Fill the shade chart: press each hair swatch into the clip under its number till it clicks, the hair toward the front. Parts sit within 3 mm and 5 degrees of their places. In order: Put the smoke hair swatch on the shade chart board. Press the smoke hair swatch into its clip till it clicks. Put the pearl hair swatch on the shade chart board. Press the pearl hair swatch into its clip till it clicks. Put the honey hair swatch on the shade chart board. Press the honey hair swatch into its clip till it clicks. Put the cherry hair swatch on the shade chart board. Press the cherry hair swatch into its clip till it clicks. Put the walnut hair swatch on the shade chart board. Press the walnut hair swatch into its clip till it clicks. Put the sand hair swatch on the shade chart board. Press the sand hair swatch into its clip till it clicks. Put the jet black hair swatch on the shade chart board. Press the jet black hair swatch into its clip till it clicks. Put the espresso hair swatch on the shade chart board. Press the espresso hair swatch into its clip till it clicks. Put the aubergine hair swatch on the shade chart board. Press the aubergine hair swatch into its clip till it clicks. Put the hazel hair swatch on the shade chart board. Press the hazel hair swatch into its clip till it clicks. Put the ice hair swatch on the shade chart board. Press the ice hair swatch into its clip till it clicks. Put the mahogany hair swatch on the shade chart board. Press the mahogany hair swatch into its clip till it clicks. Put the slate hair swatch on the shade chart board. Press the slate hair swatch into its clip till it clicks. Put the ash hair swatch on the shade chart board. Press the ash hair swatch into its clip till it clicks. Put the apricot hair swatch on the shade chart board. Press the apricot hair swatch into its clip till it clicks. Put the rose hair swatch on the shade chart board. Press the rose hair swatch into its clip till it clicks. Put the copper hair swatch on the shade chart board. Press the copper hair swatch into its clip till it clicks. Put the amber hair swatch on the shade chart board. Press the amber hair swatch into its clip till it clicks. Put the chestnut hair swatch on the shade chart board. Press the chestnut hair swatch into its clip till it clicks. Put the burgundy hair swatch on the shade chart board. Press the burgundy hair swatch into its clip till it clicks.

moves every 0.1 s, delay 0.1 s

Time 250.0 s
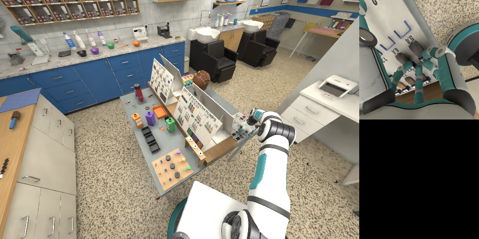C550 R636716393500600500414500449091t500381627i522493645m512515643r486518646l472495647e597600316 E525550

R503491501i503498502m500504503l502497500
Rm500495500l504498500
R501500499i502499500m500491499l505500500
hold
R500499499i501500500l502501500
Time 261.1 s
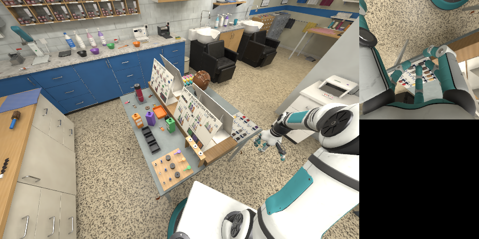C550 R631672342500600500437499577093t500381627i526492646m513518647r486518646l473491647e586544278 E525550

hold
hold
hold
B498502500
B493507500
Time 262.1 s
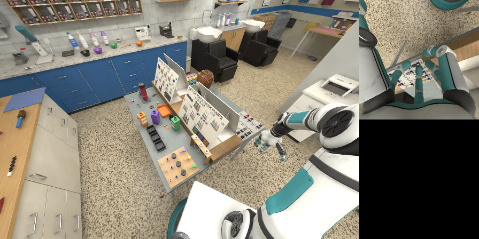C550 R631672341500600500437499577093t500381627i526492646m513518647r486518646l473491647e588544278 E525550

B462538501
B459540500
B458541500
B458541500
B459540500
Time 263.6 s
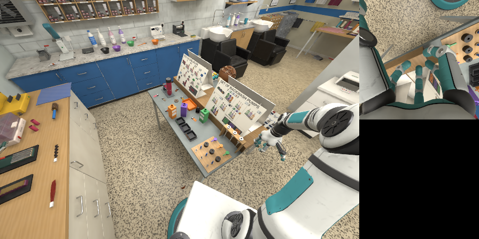C550 R632672342500600500437500577093t500381627i526492646m513518647r486518646l473491647e586544278 E525550

B495531500
B492541500
B491549499
B490553499
B490553500
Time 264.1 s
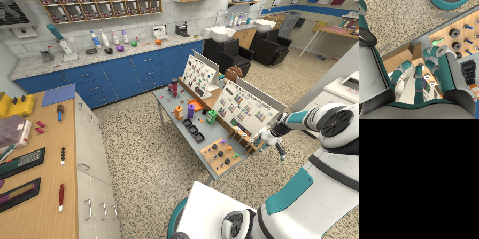C550 R631672342500600500437499577093t500381627i526492646m513518647r486518646l473491647e589544277 E525550

B491551500
B492546500
B493538500
B494528500
R502499498500500500500 B497516500
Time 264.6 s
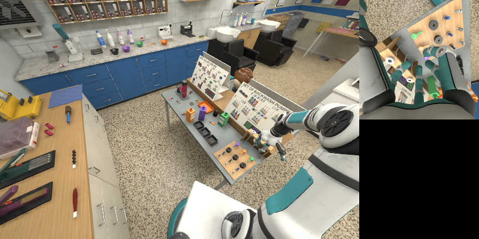C550 R632672341500600500437500577093t500381627i526492646m513518647r486518646l473491647e589544277 E525550

B500508500
B504511500
B509522500
B513536500
B517547500
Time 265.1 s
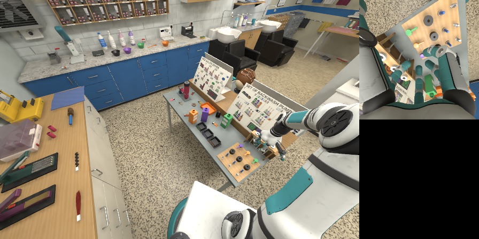C550 R631673342500600500437499577093t500381627i526492646m513518647r486518646l473491647e586544278 E525550

B520554500
B521556500
B520554500
B518548500
R501499497 B515540500
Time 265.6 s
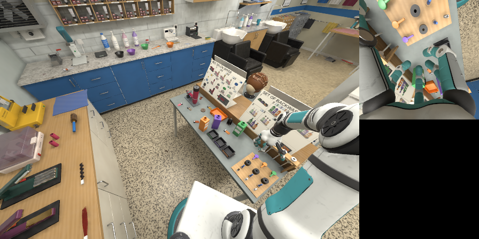C550 R631672341500600500437500577093t500381627i526492646m513518647r486518646l473491647e588544275 E525550

B510528500
B505515500
B504507500
B510509500
B519518500
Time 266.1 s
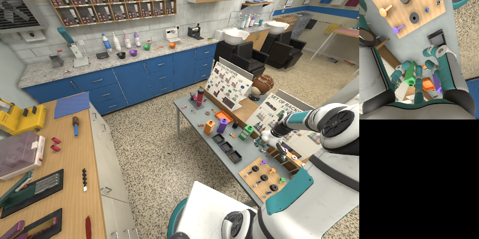C550 R632672341500600500437500577093t500381627i526492646m513518647r486518646l473491647e586544278 E525550

B529528500
B537536501
B542540501
B544542500
B543543500
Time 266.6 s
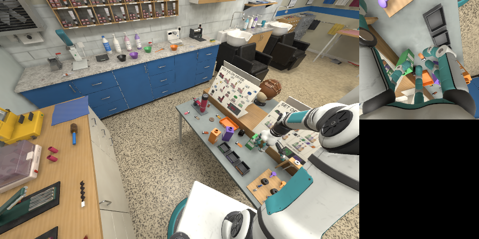C550 R631672342500600500437500577093t500381627i526492646m513518647r486518646l473491647e587544275 E525550

B541541501
B537536501
B532532505
B525527506
B514514500
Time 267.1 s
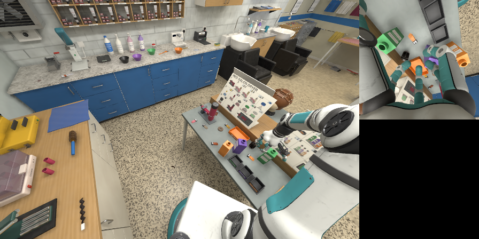C550 R641669342502600501436501577093t500381627i526492646m513518647r486518646l473491647e603544278 E525550

hold
hold
hold
hold
hold
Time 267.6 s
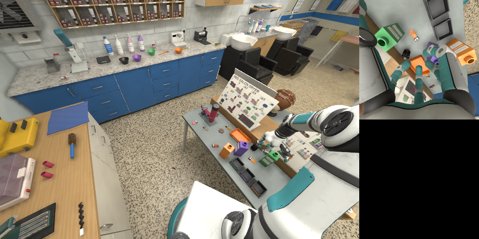C550 R642671342500600501437500577093t500381627i526492646m513518647r486518646l473491647e601546281 E525550

hold
hold
hold
R499502503
R497503506
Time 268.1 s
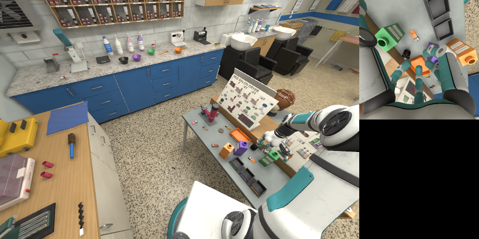C550 R642671342500600500437500577093t500381627i526492646m513518647r486518646l473491647e602546281 E525550

R495503508
R495503509
R493503511
R489504514
R481506522
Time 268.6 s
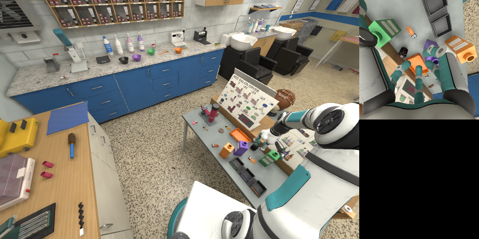C550 R637672346500600500437500577093t500381627i526492646m513518647r486518646l473491647e600547283 E525550

R473508530
R468509535
R466509536
R466510537
R466510537
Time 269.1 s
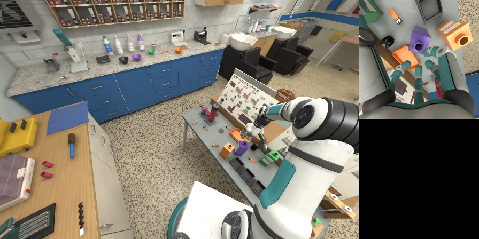C550 R621676362500600500437500577093t500381627i526492646m513518647r486518646l473491647e595550291 E525550

R466511537
R465512537
R465512537
R466513537
R467514536
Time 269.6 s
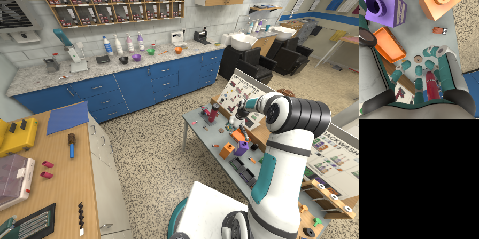C550 R601681382500600500437500577093t500381627i526492646m513518647r486518646l473491647e588558302 E525550

R466516536
R466517536
R467518535
R468520535
R468523534
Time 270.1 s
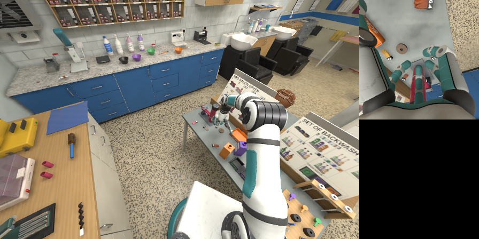C550 R582689400500600500437500577093t500381627i526492646m513518647r486518646l473491647e580571314 E525550

R469526533
R472529530
R477533525
R483534520
R491529512
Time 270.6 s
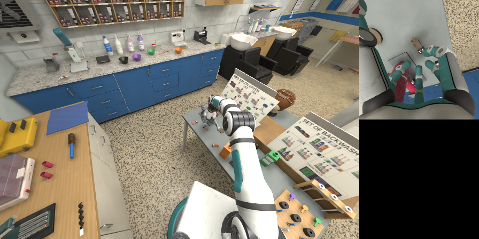C550 R566704415500600500437501577093t500381627i526492646m513518647r486518646l473491647e572593324 E525550

R496521506
R500513502
R501507501
R502504501
hold
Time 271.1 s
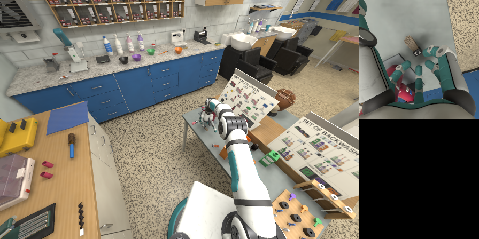C550 R563711418500600500437500577093t500381627i526492646m513518647r486518646l473491647e570604327 E525550

hold
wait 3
R503504501
hold
hold
hold
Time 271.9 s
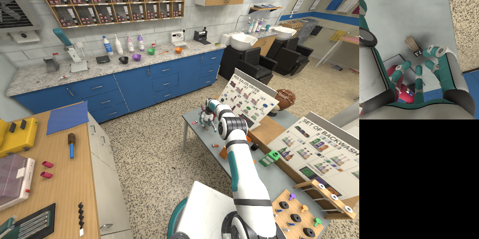C550 R564712418500600500437500577093t500381627i526492646m513518647r486518646l473491647e570605327 E525550

hold
R501512502
R501522503
R501523503
R501515502
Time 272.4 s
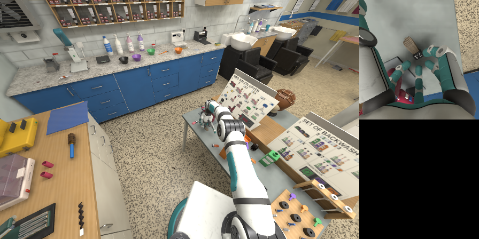C550 R564717419500600500437500577093t500381627i526492646m513518647r486518646l473491647e570609327 E525550

R501508500
hold
hold
Ri493502501l506502501
Ri492502499l507503500
Ri486504493l514505493
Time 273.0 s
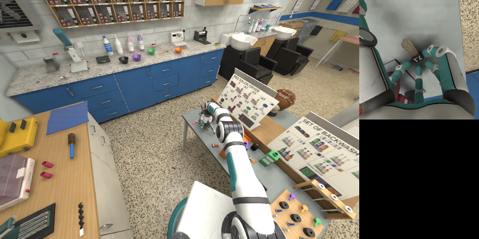C550 R564720419500600500437500577093t500381627i525492647m513518647r486518646l474491647e570612328 E525550

Ri486505493l514505493
Ri487505492l514504492
Ri487503492l514502492
Rl514501492
hold
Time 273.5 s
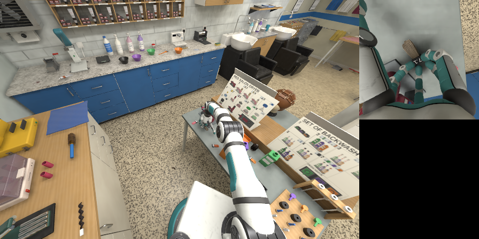C550 R564720419500600500437500577093t500381627i516497643m513518647r486518646l481496644e570612328 E525550

Ri487500493
hold
hold
R502497501
R502492500
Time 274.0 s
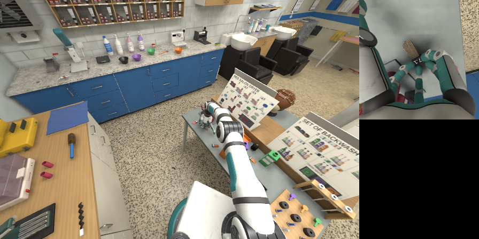C550 R564720419500600500437500577093t500381627i516497643m513518647r486518646l482496644e570612328 E525550

R503483499
R504475497500498500500
R508464492500496500500
R513457486499494500500
R518456480499492500500
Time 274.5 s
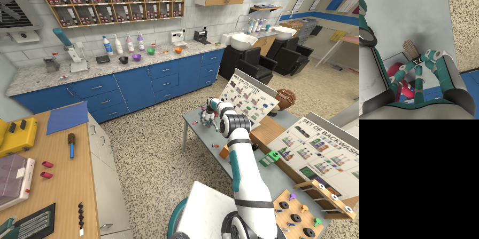C550 R566705416500600501434499575093t500381627i516497643m513518647r486518646l482496644e571600326 E525550

R523460475499490500500
R527465470499489500500
R529469467499489500500
R532474464499489500500
R533479463499489501500
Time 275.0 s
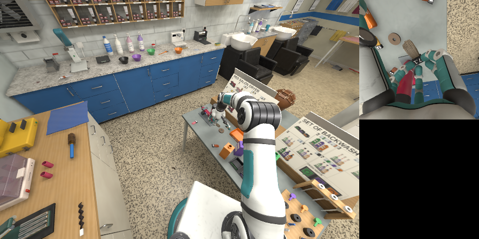C550 R579685401501600501421500561093t500381627i516497643m513518647r486518646l482496644e577572315 E525550

R534483461499488501500
R535486461499488500500
R535488460499488500500
R535490460499488500500
R536492459499489500500
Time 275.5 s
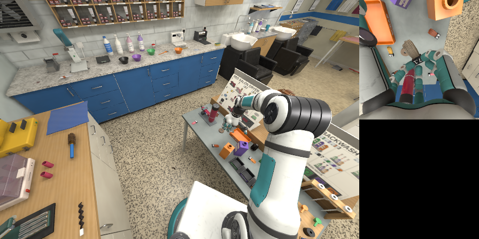C550 R597675379500600501409499541093t500381627i516497643m513518647r486518646l482496644e584555301 E525550

R536494459499490499500
R536495459499490499500
R536496460499490500500
R535498460499491500500
R534499461499493500500
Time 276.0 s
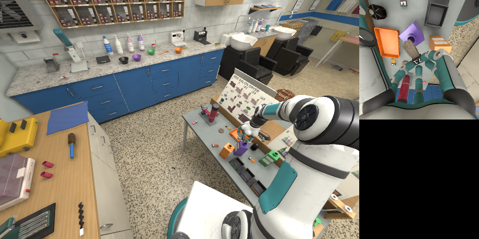C550 R616671356500600501403500523093t500381627i516497643m513518647r486518646l482496644e590546287 E525550

R530499467499496500500
R524500474499498500500
R514501486
R506502496
hold
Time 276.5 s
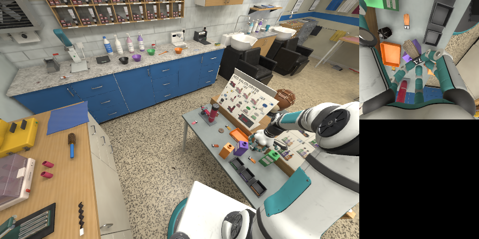C550 R627670342500600501401500517093t500381627i516497643m513518647r486518646l482496644e594542279 E525550

R501502502499500500500
B499499500
B495495500
B487487500
B478479500
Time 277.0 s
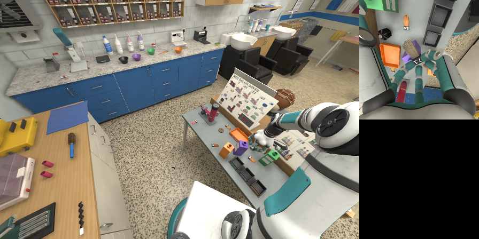C550 R627671342500600500401500517093t500381627i516497643m513518647r486518646l482496644e595542279 E525550

B469471500
B463465500
B459460500
B458458499
B457461500
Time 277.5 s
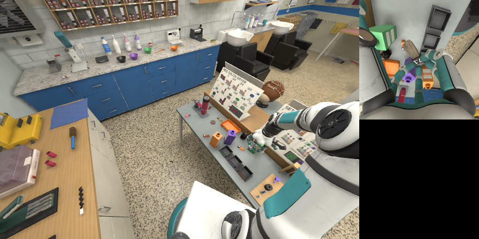C550 R617673341499600500402499517093t500381627i516497643m513518647r486518646l482496644e577542279 E525550

B459464500
B464467500
B472472500
B480480500
B489489500
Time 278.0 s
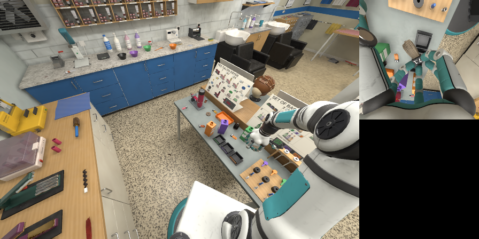C550 R616672342500600500401500517093t500381627i516497643m513518647r486518646l482496644e578541279 E525550

B496494500
B497489500
B493478500
B488465500
B484456500
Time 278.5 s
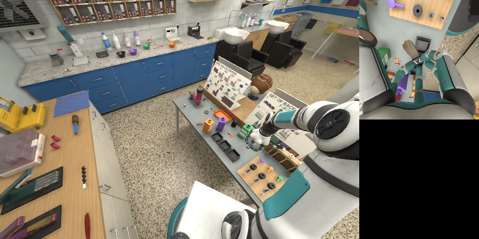C550 R617672341500600499401500517093t500381627i516497643m513518647r486518646l482496644e579541276 E525550

B482450500
R500499499 B481448500
B482449500
B483452500
B486458500
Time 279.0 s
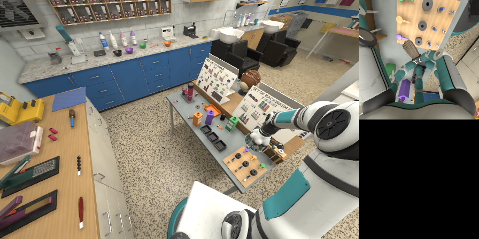C550 R616672342500600500401500517093t500381627i516497643m513518647r486518646l482496644e577541278 E525550

B489467500
B492479500
B496490500
B501492500
B504482500
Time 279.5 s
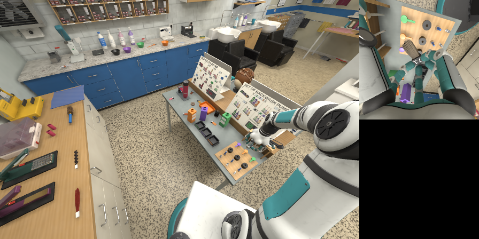C550 R616672342500600500401500517093t500381627i516497643m513518647r486518646l482496644e579541277 E525550

B506467500
B508455501
B510446501
B511441501
B511441501
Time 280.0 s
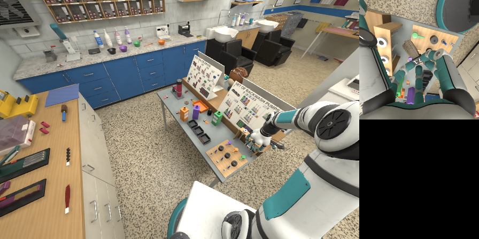C550 R617672342500600500402500517093t500381627i516497643m513518647r486518646l482496644e577541277 E525550

B510446501
B508454500
B506464500
B504477500
B503490500
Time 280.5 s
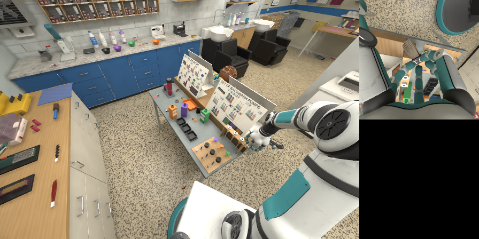C550 R616672342500600500401500517093t500381627i516497643m513518647r486518646l482496644e577541277 E525550

B506493500
B514485501
B523473501
B531463500
B537457500
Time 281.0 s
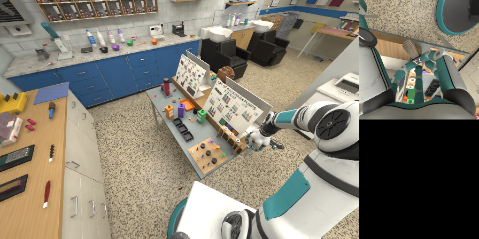C550 R618671342500600500401500517093t500381627i516497643m513518647r486518646l482496644e578541275 E525550

B539455500
B538456500
B535460500
B530466500
B522474500
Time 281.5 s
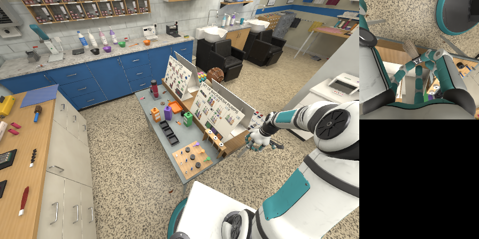C550 R616672342500600500401500517093t500381627i516497643m513518647r486518646l482496644e576541275 E525550

B513485500
B506494500
B507496500
B516492500
B526487500
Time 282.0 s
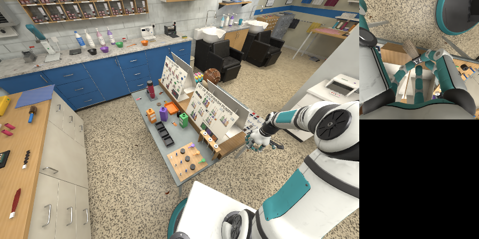C550 R617671342500600500401500517093t500381627i516497643m513518647r486518646l482496644e579540276 E525550

B535483500
B541479500
B545477500
B547476500
B547476500
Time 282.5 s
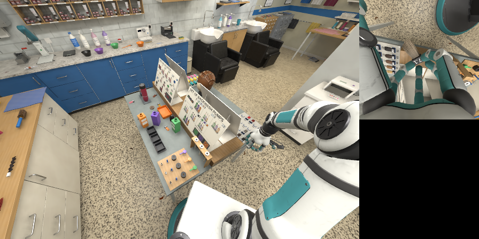C550 R617672342500600500401500517093t500381627i516497643m513518647r486518646l482496644e577541274 E525550

B545478500
B540480500
B534483500
B526487500
B516492500
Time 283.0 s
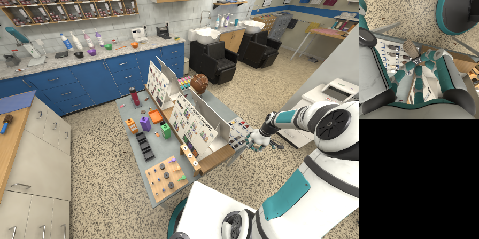C550 R616672341500600500401500517093t500381627i516497643m513518647r486518646l482496644e577541274 E525550

B507497500
hold
hold
hold
hold
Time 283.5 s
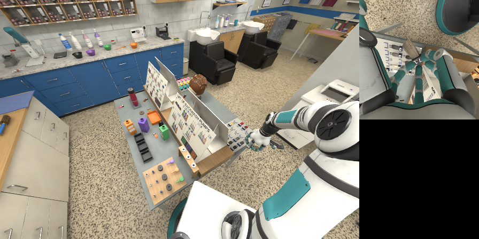C550 R617671342500600500401500517093t500381627i516497643m513518647r486518646l482496644e579540276 E525550

hold
hold
hold
R500501503
R500503508
R499505513500498500500
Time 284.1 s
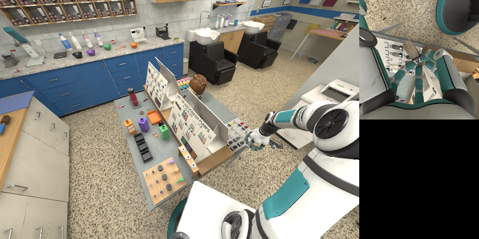C550 R616672343500600500401500517093t500381627i516497643m513518647r486518646l482496644e579541277 E525550

R499507517500496500500
R499511528500491500500
R498517538500486500500
R498522545501482500500
R498525547501480500500
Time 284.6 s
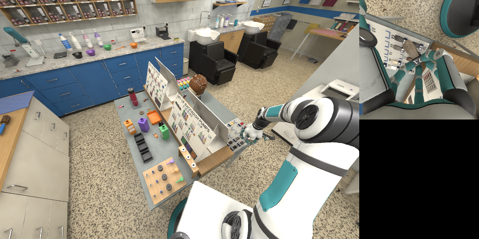C550 R616679358500600499400500501093t500381627i516497643m513518647r486518646l482496644e582548287 E525550

R498528545501478500500
R498531543501477500500
R498535539501477500500
R498539535501479500500
R499542527502482500500
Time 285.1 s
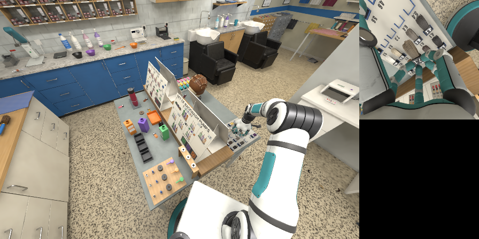C550 R614697382500600499408499460093t500381627i516497643m513518647r486518646l482496644e585568306 E525550

R500541519502485500500
R500532510501491500500
R501521503501496500500
R501511500
R501505499
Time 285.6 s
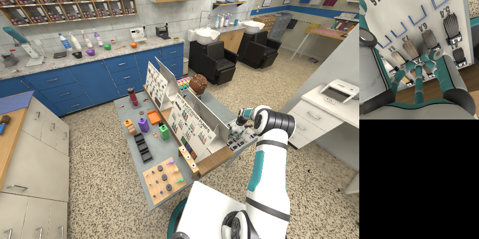C550 R614714390500600499417499444093t500381627i516497643m513518647r486518646l482496644e586586315 E525550

R500501499
hold
hold
R501499499
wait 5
R499497498
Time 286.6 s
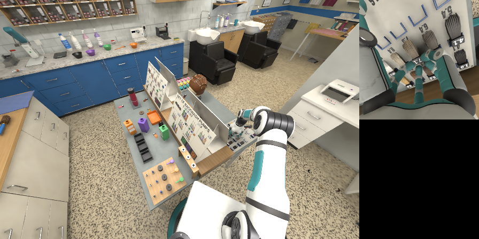C550 R614715390500600500417500444093t500381627i516497643m513518647r486518646l482496644e587587316 E525550

R498496497
R499497498
hold
hold
R497504498
R495508498
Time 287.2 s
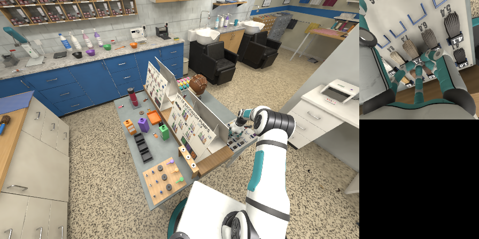C550 R613715390500600500417500444093t500381627i516497643m513518647r486518646l482496644e586586316 E525550

R496507498
R499503499
R500501499
hold
hold
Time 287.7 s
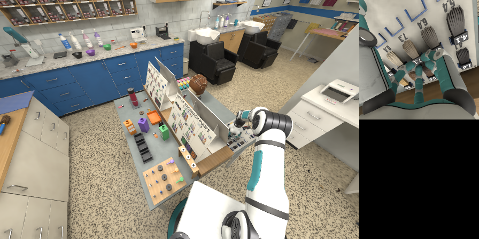C550 R611718389500600500417500444093t500381627i516497643m513518647r486518646l482496644e586588317 E525550

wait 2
Ri506498499l494498499
hold
Ri506498499l494498499
Ri506498499l493497500
R500500498i506497502l496497502
